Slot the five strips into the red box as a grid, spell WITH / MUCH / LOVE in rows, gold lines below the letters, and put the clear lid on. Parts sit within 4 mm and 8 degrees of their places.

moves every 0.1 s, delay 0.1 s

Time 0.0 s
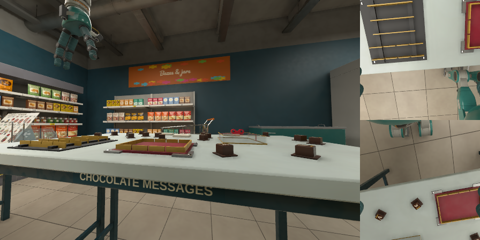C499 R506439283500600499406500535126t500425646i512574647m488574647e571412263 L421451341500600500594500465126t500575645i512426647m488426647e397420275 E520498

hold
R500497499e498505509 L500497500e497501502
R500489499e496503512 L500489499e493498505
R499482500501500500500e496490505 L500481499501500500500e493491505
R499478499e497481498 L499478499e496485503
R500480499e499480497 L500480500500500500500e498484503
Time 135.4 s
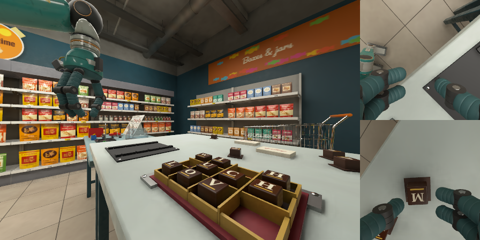C501 R634516229500600500401500514035t500473645i512526646m488526646e611440160 L440495326500600500509500600032t500525645i512476647m488476646e379451286 E520500

R501513500t500503500
R500508500t500504500i500496500m500496500
Rt500504500i500496500m500496500
Rt500504500i500496500m500496500
Ri500498500m500498500
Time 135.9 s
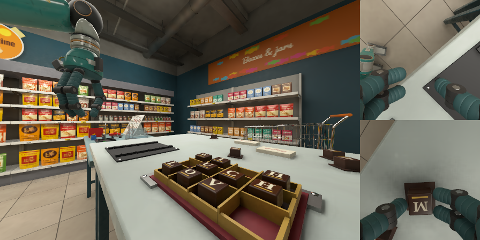C501 R635521228500600500401500514027t500478645i512522646m488522646e612440161 L440495326500600500509500600032t500525645i512476647m488476646e379451286 E520500

Rt500511496i500491497m500491497
Rt500520491i500485494m500485494
R500499500t500521491i500484494m500484494
R500490500i500484495m500484495
R499479501
R493471504
R484469509500501500500
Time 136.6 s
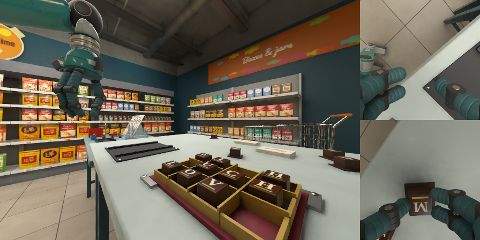C501 R635517229500600500401500514022t500481644i512520646m488520646e611439160 L440495326500600500509500600032t500525645i512476647m488476646e378451286 E520500

R471476519500503500500t500519493i500485495e506503506
R458486527500505501500t500518493m500485495e515505515
R449494533499508501500t500517493i500486495m500486495e522505526
R444499536500510500500e529508538
R442501537500511500500t500516494i500487496m500487496
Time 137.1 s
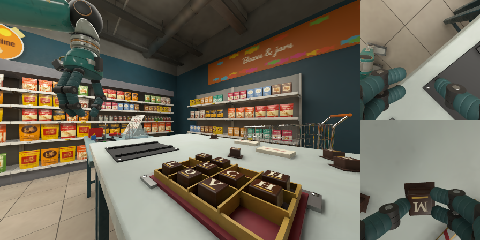C501 R617506240500600500402500522022t500481645i512520646m488520646e616440166 L440495326500600500509500600032t500525645i512476647m488476646e379451287 E520500

R443500537500511501500t500515494i500488496
R444501536500511501500m500488496
R446500535501511501500e524535587
R446500536501510501500e509527592
R445499536500510501500t500514495
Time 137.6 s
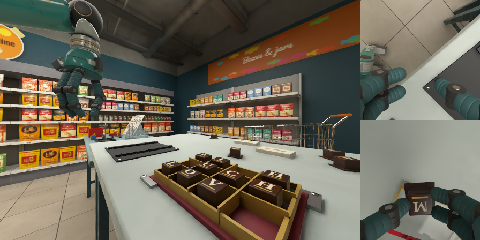C501 R586506260501600500409501541022t500480645i512520646m488520646e634455204 L440495326500600500509500600032t500525645i512476647m488476646e378451287 E520500

R443500537500511501500
R442501537500511501500
R441500537500511501500
R441499537500511500500
R441499538501511500500e450496557
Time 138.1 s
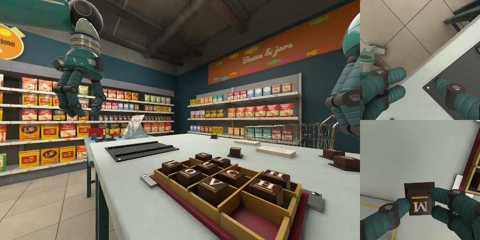C501 R554506281500600499419501558022t500480645i512520646m488520646e621462252 L440495326500600500509500600032t500525645i512476647m488476646e379451287 E520500

R441500538501511501500e448493547
R441500537500511501500
R442500538500510501500t500514495i500489497m500489497
R446502536501508501500
R452505531501505501500
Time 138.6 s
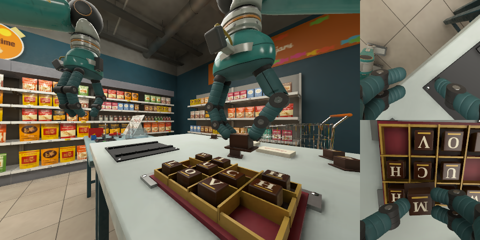C501 R522506301501600498432502573022t500480645i512520646m488520646e591460278 L440495326500600500509500600032t500525645i512476647m488476646e379451287 E520500

R465510523501503501500
R479515515t500513495m500489496
R491514508i500490496
R498509502t500512496
R500505500i500490497m500490497
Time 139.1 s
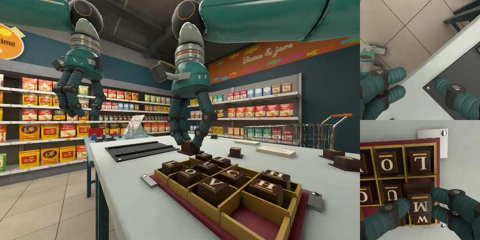C501 R505511312501600499436502577022t500480645i512520646m488520646e574463285 L440495326500600500509500600032t500525645i512476647m488476646e379451286 E520500

hold
Rt500513495i500490497
hold
hold
R500504500500500501500
R500508500
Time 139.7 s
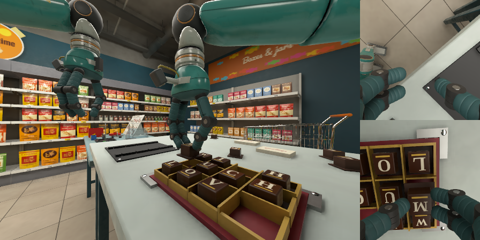C501 R505513312501600499436501577023t500480645i512520646m488520646e574463285 L440495326500600500509500600032t500525645i512476647m488476646e379451286 E520500

R500508500
R500507501
R500507500
R500507500
R500507500
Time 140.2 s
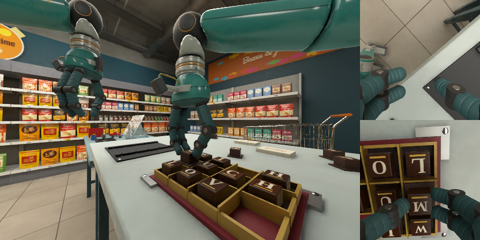C501 R505517312500600499436501577023t500480645i512520646m488520646e575466285 L440495326500600500509500600032t500525645i512476647m488476646e379451286 E520500

R500505500
R500502500
hold
hold
R500501500t500506498i500495499m500495499
Rt500501500i500499500m500499500
